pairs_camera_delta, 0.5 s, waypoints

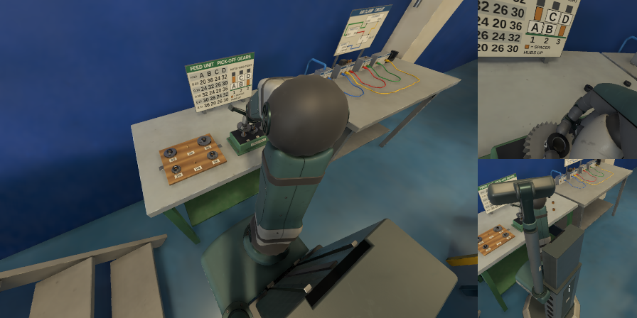R 23 -161 773, -34 47 81, 39 -72 58, 12, tips 17 28 107, 17 65 108, 6 45 63. Base. Camera 1462, 0 -62 -78

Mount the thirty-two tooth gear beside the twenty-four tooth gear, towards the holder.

position x=+0 y=+8 z=+10 rotation rx=+0.0 ry=-0.1 rz=+0.0 grip=-12 thumb thumb_x=+1 thumb_y=+17 thumb_z=-8 index index_x=+3 index_y=-16 index_z=-9 middle middle_x=+0 middle_y=+0 middle_z=+0
